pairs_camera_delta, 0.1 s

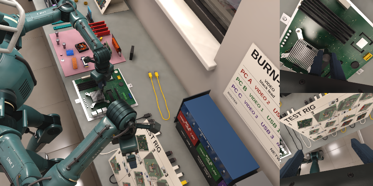R -33 171 878, 7 56 82, 22 80 -56, 110. L -186 -41 1384, -11 59 80, 65 -57 51, 17. Base. Camera 1170, 11 -59 -80

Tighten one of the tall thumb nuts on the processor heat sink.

R: position x=+0 y=+0 z=+0 | L: position x=+0 y=+0 z=+1 rotation rx=+2.4 ry=-10.8 rz=-15.2 grip=+10 | base forward=+0 left=+0 turn_left=+0.0
